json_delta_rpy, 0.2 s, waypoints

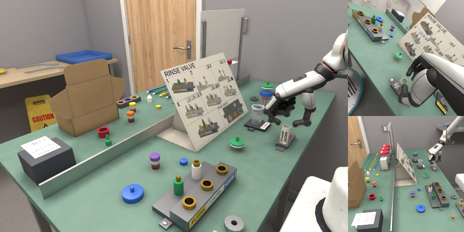R 304 -326 75, 0 1 -100, 92 38 0, 18, tips 24 39 154, 24 96 155, 9 62 104, -14 57 93, -30 55 84. Base. Camera 129 447 452, 60 -68 -42, -76 -65 -3

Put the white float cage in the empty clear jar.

{"arm": {"position": {"x": -0.4, "y": 0.7, "z": -10.5}, "rotation": {"roll": -0.1, "pitch": 0.0, "yaw": 0.0}, "grip": 0.04, "thumb": {"thumb_x": 1.0, "thumb_y": 13.0, "thumb_z": -5.0}, "index": {"index_x": 2.0, "index_y": -13.0, "index_z": -5.0}, "middle": {"middle_x": 0.0, "middle_y": 0.0, "middle_z": -4.0}, "ring": {"ring_x": 0.0, "ring_y": 1.0, "ring_z": -4.0}, "little": {"little_x": 0.0, "little_y": 1.0, "little_z": -3.0}}}
